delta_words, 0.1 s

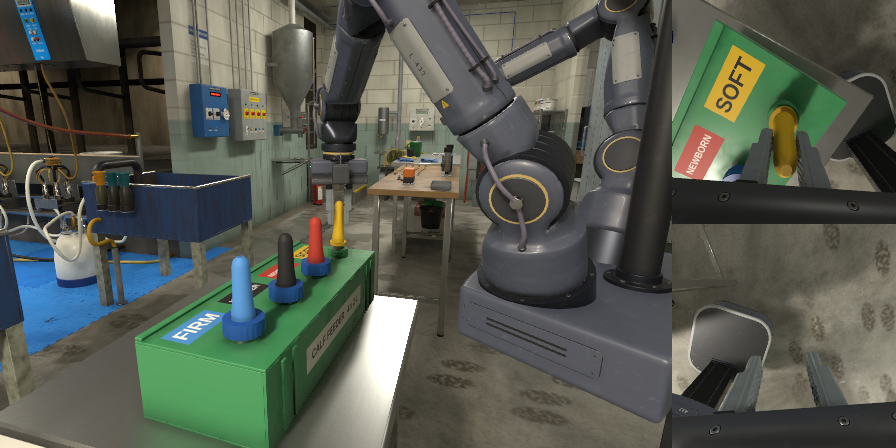R 368 125 1088, 0 100 0, 48 0 88, 42. L 5 185 823, 0 100 1, 99 0 10, 22. Base. Camera 382, 0 23 97, 100 0 0

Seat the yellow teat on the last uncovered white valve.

R right 1 L down 7 near 1 tipaway 0 close 2 B500500500
